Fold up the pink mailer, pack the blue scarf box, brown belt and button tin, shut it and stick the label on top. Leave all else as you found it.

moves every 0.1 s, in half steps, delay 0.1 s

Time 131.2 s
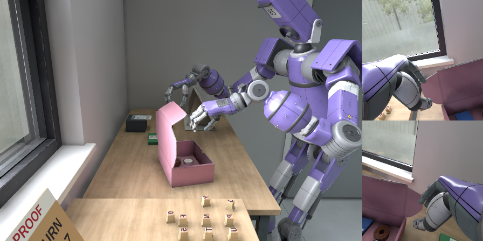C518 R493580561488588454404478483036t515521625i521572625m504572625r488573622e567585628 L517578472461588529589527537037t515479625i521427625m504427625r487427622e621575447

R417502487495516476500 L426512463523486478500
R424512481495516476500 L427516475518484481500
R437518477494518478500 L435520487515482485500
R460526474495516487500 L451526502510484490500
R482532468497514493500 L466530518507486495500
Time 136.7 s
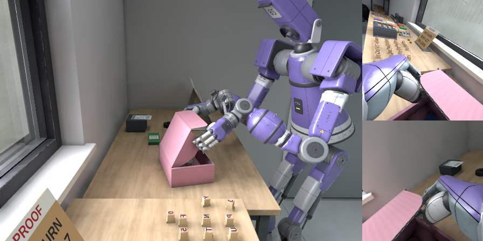C518 R505601544439561449436499576000t519539623i520555625m504550624r487553620e592607604 L519601490422561512516501599000t520459623i521443626m503449624r488446620e625602480

R522566502 L520568512t496478490i499519492e540510494
R520558502t498517493i502485494m500495498 L518560512t497483493i499517493m500503498
R507516497t498506498i497494498m501500500 L505520505t499494498i499506498m500501499
R491474496t498500500i495500500m500503501r500501500 L490478498t500500499i499499500m500499500r500499500
R478452498t499499500i497501500m500504501r500502500 L479456492t500501500i499498500m500498501r500498500
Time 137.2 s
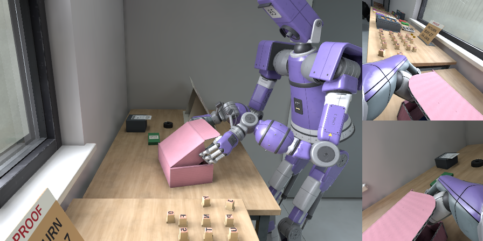C518 R509611546440561449435500576000t519538624i519555625m504549624r487552620e597608607 L524610491422561513517500599000t519460624i521443626m504449624r488446620e630604479

R478456500t499499499i499502499m500504500r500504500e465490493 L479456492t500501500i499498500m500497501r500497500
R486474499t499498499i499502499m500504500r500504500 L487474495t499502500i499498500m500497500r500497500
Rt499494500i499505499m500508500r500507500 L496492499t499506500i500495500m500492500r500494501
Rt498489501i500511500m500511500r500510501 Lt498512500i500489499m500486500r500489501
Rt498491501i503512500m500514500r500510501 Lt497511501i500489499m500487500
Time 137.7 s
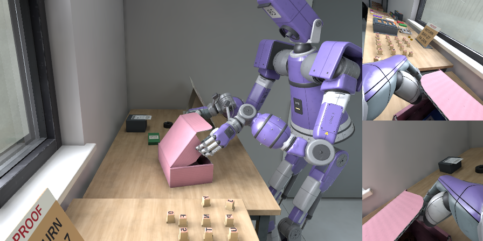C518 R506603546441562448434500575013t518532623i517562625m504559624r487561620e592607606 L521603489422562514518500598013t518466624i521436626m504439625r488438621e626602478

Rt498494501i503508500m500512501r500507501 Li500495499m500492500r500494501
R504500503i503502500m500505501 L504500499t498503500i500501500m500498500
R523496515t499499500i502498500m500500501 L529496498e521500486
R545492531t499497500i501501500m500501500r500504500 L554492495t499503500i500499500m500498500r500497500
R546490546502496498500m500502500 L562488484498506498500t499504500
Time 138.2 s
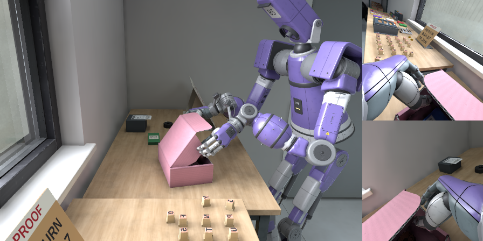C518 R509603548441562448434500575027t516526624i521568625m504568625r487567621e596607610 L525603489423562514518500598026t516473624i521432625m504432625r488432622e631603476

R531486557505490497500e517490569 L555486468499510496500
R506482573507482493500e498474591 L542482443498518491500
R485482576508474491500t500496500i500503500m500503500r500503500e483458603 L525474426497524487500t500503500i500497500m500497500r500497500
R463492552514460491500t500491500i500508500m500508500r500508500e465444601 L502450441491534476500t500508500i500491500m500492500r500491500
R449510518520446492500t500486500i500513500m500513500r500513500e448434583 L479430471486542467500t500513500i500486500m500487500r500487500
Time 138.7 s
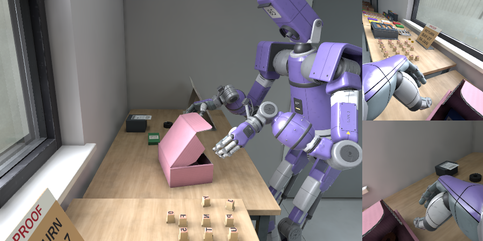C518 R513599565453567443422500563034t515522624i521572625m504572625r487572621e594599633 L537598476431568524533500594035t515478624i521428625m504428625r488428622e640593457

R440516506522440492500t500483500i500517500m500517500r500515500e439426571 L468420485483544462500t500517500i500483500m500483500r500485500
R442520503520440492500t500482500i500518500m500518500r500517500e436426554 L467426493483544462500t500515500i500486500m500485500r500485500
R445522499519440496500t500482500i500518500m500518500r500515500e436432536 L466434507483546464500r500490500
R444526495521440498500t500482499i500514500m500518500r500518500 L460446527482548466500
R441536488520442504500t500485497i500514498m500515499r500516498 L452460547482548468500
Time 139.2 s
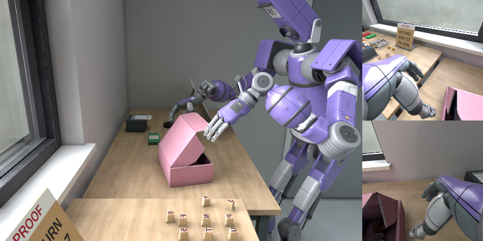C518 R499605566491581442401497512086t515496625i521598625m504597625r487596622e577580645 L530579475471590532569497573074t515498624i521409625m504408625r487408622e615573448

R441544478518442510500t500491497m500509498 L446472565480546469500
R446556467517442518500 L445484579479544471500
R448562457514442523500 L445490591480540476500
R453568452514446523500 L451498592484532480500
R462566443512452523500 L452502594487526485500
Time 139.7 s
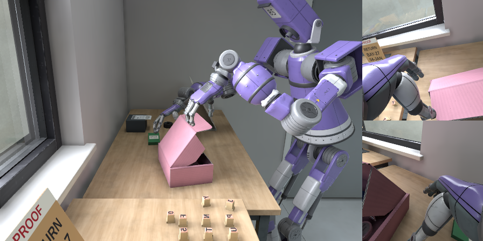C518 R484620557507590457412485454096t515485621i521608623m504609624r487609620e563578632 L516574497510598518590484539076t515499624i521408625m504408625r488407622e589560463

R492556427507468516500 L456506597492518490500e444458566
R518542422505484507500 L460506596493512494500e454448554
R519522449 L463506594495508497500e460450557
R510510482 L462510596495508497500e463464574
R500500498500500502500 L462508598494508499500e464470589
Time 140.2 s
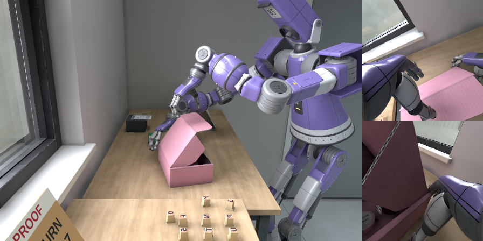C518 R485629543507592462422482440096t515485621i521608623m504609624r487610620e559581619 L506576520518598509593480530076t515499624i521408625m504408625r488407622e576547482

L465508593495508497500e470462586
L479504555e483470552
L493500517e497490514
L498500500502500502500e500500498
hold
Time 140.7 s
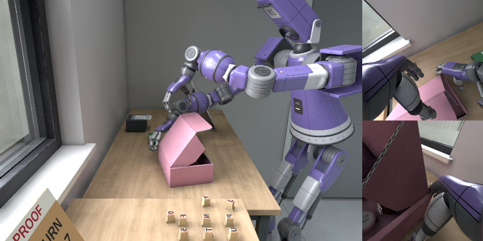C518 R485629543507592462422481440096t515485621i521608623m504609624r487610620e560582620 L500577535521598505594479526076t515499624i521408625m504408625r488407622e572542494

R502500500 L502504500
R512502502500502500500 L508522502e504508489
R520502504 L514540501e506510479
R516500503i500502499 L518548504e507512475
L521552506500502500500e507514477
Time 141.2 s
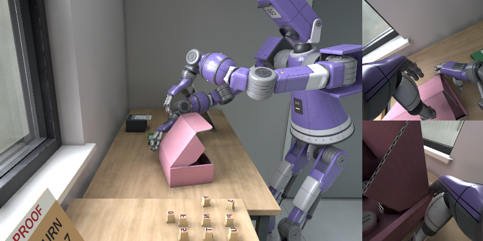C518 R487629544506592462421481441096t515485621i521609623m504609624r487610620e561582622 L502583536520598505594479526076t515499624i521408625m504408625r488407622e573544490

Ri501502498 L522548504e508518481
Ri501502498 L524548505e509526484
Ri501503497 L522550504499500504500e509530486
L515552505498500508500
Ri501501498 L508548502497500516500
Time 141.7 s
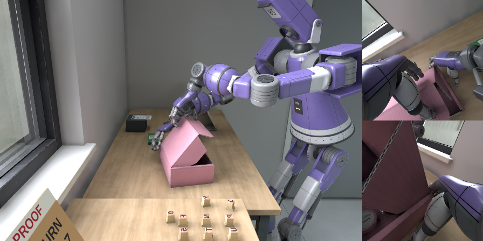C518 R488629544506592462422481441096t515485621i521610622m504609624r487610620e561582622 L508597537517598504595482525077t515500624i521408625m504408625r488407622e575550486

Ri500499500 L504544501494500521500
Ri500498502 L500538500492500529500
L495532497491498533500i500504500m500503500r500502500
L493526496491500535500t501494501i500503500m500501500r500507500
L491520496491500535500t501489501i500505500m500502500
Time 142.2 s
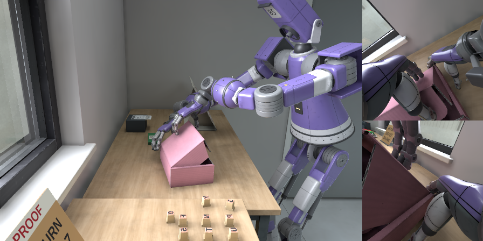C518 R488629544506592462422481441096t515485621i521609622m504609624r487610620e561582622 L507606537495600498596505526078t515502624i521410625m504409625r488408622e579558482

L492512498493500523500
Lt500489501i500503501m500502501r500502500
L496502499499500504500i500504500m500503500r500502500
Li500504500r500502500
R500502500 Li500504500
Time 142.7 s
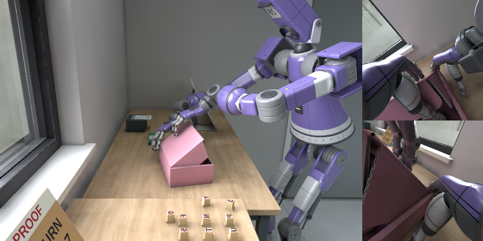C518 R488629544506592462422481441096t515485621i521609623m504609624r487610620e561582622 L506608537481598495595520525068t515495625i521413625m504411625r488415622e580560481

Ri499500500 Lt500493500i500504500m500501500r500502500
Lm500501500r500502500
L502510498496500507500i500505500
L512524500494502521500i500504500m500502500e510516492
L520536502492504529500t500497500i500502500m500501500r500501500
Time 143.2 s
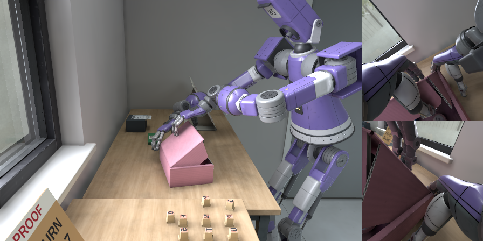C518 R488629544506592462422481441096t515485621i521609622m504609624r487610620e561582622 L506609537477597493594524525065t515493625i521414625m504412625r488416622e581562481

L522538502492502529500t500501500i500500501m500499500r500499500
L522532502497502514500t499502500i500499500
Ri501499500 L522518504502500488500t499502500m500499500r500499500
R493492515 L520506504508500471500
R481478545500504500500 L516502503510500463500t500496500i500502500r500500499e492480498
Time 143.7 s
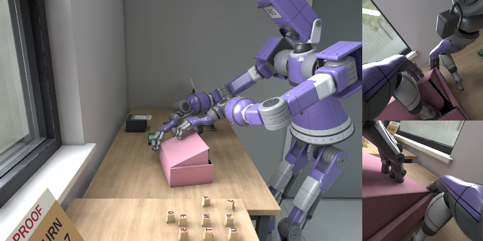C518 R487629544506592462422481441096t515485621i521609622m504609624r487610620e561582623 L511615538468594492592533522074t515498624i521409625m504408625r488413622e583566479

R483462566500508500500t500504502i500496502m500496502r500496502 L512506502510500461500t501490500i500504500m500505500r500501500e489480502
R507454567502514502500t500510503i500491503m500490502r500491502 L507512504510500459500t500492500m500505500r500501500
R536454556502518502500t500511503i500490503m500489502r500490502 L504516503510500459500t500502500i500501500m500505500r500497500
R554450548502518502500t500509501i500492501m500489500r500489500 L500516500510500461500
R560456547501520504500i500491500m500488500r500488500 L500514500508500469500m500506501
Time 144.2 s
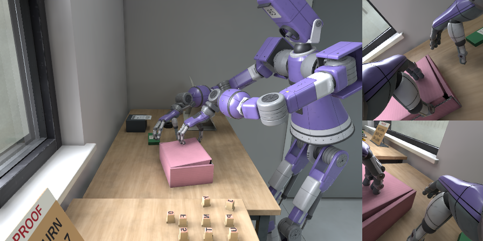C518 R490619560500593462416480450090t515494624i521599625m504599626r487600622e568576640 L514617538502600501597498524068t515493625i521411625m504407625r488412621e580562482

R556464548502520509500t500504500i500489500m500489500r500489500 L500508500504500482500
R545478548503520513500t500508500i500488500m500488500r500488500 Lm500505501
R535490548504520519500t500513500i500488500m500488500r500488500
R527502550503518523500t500512500i500488500m500488500r500488500 Lm500505501
R516512550505518527500t500512500i500488500m500488500r500488500 Lm500505501
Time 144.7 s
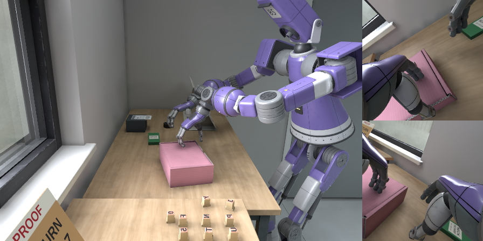C518 R502612573481592467411470466060t515506624i521583625m504581625r487582622e583574655 L514618538512599503596487523071t515496624i521411625m504409625r488410621e580562483

R510518553506520530500t500511500i500490500m500495500r500495500 Lm500505501
R503518554506520530500t500511500i500495500m500495500r500495500
R495516556506522530500t500501500m500498500r500497500
R486514560507524528500t501508499i500494499m500494499
R477512563507526524500t500502500i500499500m500498500
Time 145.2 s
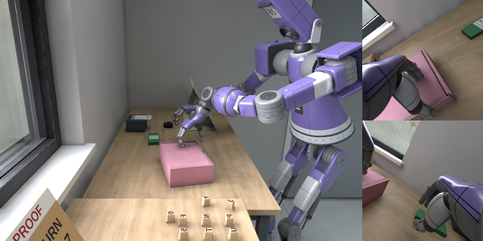C518 R502615588452585477417448480038t515519624i521572625m504572625r487572622e603587653 L514618538512599503596487523070t515496624i521411625m504411625r488410621e580562483

R467508565508528522500t500506499i500497499m500498499
R460506565506530522500t501514497i500493498m500497499
R454504564504532521500t500501500i500501500m500501500
R452502568504532521500
R450500567506532522500t499493502
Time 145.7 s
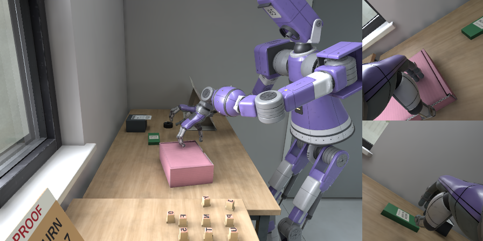C518 R491616607432574497426432499024t516529623i521566624m504568625r487571622e611601636 L514618538512599503596487523070t515496624i521411625m504411625r488410621e580562483

R450502567506532522500e483544401 Lm500503500
R450502565504532519500 Lm500502500
R453500562504530519500
R459500553504526519500
R462504547505522517500
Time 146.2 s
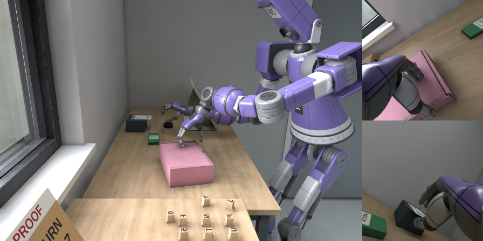C518 R478616626422559521442420514032t515523624i521570625m504570625r487571622e602609605 L514618538512599503596487524070t515496624i521410625m504412625r488410621e580562483

R464514536505516515500 Li500501501m500501501
R468530516505506515500e400450388 L500506500m500500501
R468536506506502520500e417456459
R475524513507504518500e441472500
R488510510502504509500e472488507 Lm501498500
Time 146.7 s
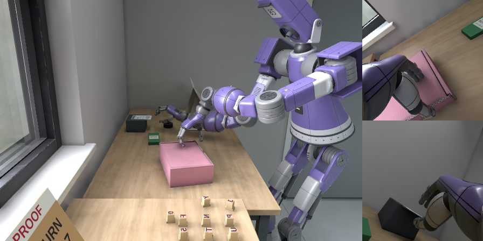C518 R468622633416545530458411515032t515523624i521570625m504570625r487571622e579600582 L514618538512599503596487524069t515496624i521411626m504413626r488410621e580562483

Re493496505 Li501500500
hold
R500500502 Lm500498500
Lm500498500
Lm500497500
R498500502
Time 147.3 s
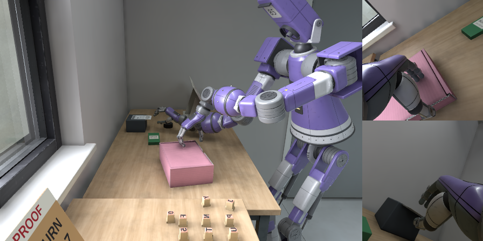C518 R468622634415543531460410515032t515523624i521570625m504570625r487571622e578599583 L514618538512599503596487524070t515496624i521410626m504412625r488410621e580562483

hold
Lm499497500
R500500500
hold
R498502502 L500504498t500498500i500502500m500501500r500503500
R478502508 L499478494500502498500t500493500i500507500m500508500r500509500
R458502514500502500500e462484535 L499450485502506498500t500488500i500512500m500512500r500513500
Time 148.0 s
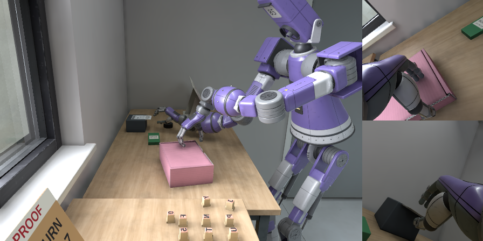C518 R464622635415543531460410515032t515523624i521570625m504570625r487571622e577599584 L515614538513599503597487522063t515492625i521414626m504414625r488416621e580561483

R449500518e452476543 L495448466502518500500t500489500i500511500m500512500r500512500
R454504517t500503500i500499500m500498500r500498500 L493474444504528503500t500489500i500512500m500512500r500512500
R471500512t500506500i500496500m500496500r500495500 L492488429505534505500t500490500i500512500m500512500r500512500e529486428
R489500504t500506500m500495500r500495500 L493494425505536505500t500491500i500511500m500511500r500504500
Rt500505500i500496500m500495500r500495500 L492494429505536503500t500491500i500506500m500505500r500504500
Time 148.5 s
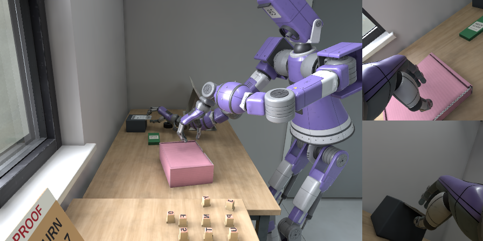C518 R456622638415543532460410515024t515528625i521567625m504567625r487567622e568594593 L513609524511599503599489498031t515478625i521431626m504431625r488432621e585556467

Rt500505500i500496500m500495500r500495500 L492494427505536503500t500496500i500504500m500503500r500502500
Rt500504500i500496500m500495500r500495500 L492494429505534505500t500496500
Rt500504500i500496500m500495500r500495500 L492496427503534505500t500497499i500503499m500503500
Rt500505500i500496500m500495500r500495500 L492496427503536505500t500498500i500500499m500501500
Ri500496500m500495500r500495500 L492496429505536505500i500499500
